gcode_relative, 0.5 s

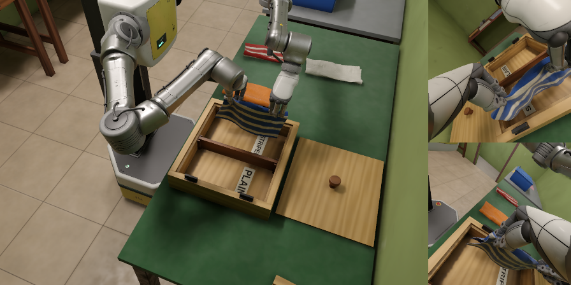R 475 -185 163, 0 0 -100, 0 100 0, 0, tips 17 43 135, 26 56 136, 6 55 136, -11 52 132. L 631 -185 164, 0 0 -100, 0 100 0, 0, tips 17 -39 135, 25 -53 135, 7 -54 137, -11 -51 132. Base. Camera 751 -1080 1064, -23 59 -77, 93 37 1

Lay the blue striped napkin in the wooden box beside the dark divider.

T1 G91 G1 X0.0 Y20.4 Z-28.4 A0.0 B0.0 C0.0 S0.1
T2 G91 G1 X0.5 Y21.0 Z-28.7 A0.0 B0.0 C0.0 S0.4
